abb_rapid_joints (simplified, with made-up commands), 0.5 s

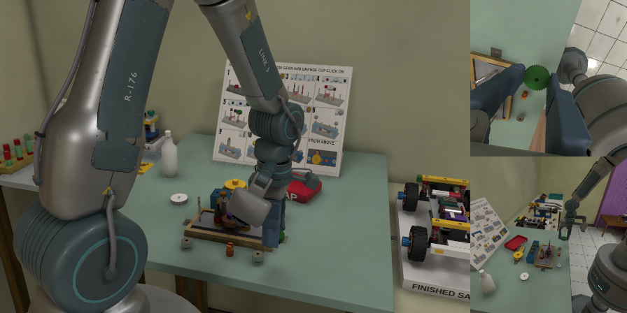R joints 48 17 133 -1 31 -116, 278 -281 90, -2 1 -100, -93 36 2, 42. Torso joints 317. Base. Camera -412 -162 579, 91 -6 -40, -7 -100 0
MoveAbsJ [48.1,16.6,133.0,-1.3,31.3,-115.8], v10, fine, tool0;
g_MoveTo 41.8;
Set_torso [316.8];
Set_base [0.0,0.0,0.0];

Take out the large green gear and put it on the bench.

MoveAbsJ [48.0,27.1,134.7,-2.4,18.9,-114.6], v200, fine, tool0;
g_MoveTo 35.5;
Set_base [-0.1,-0.1,0.0];
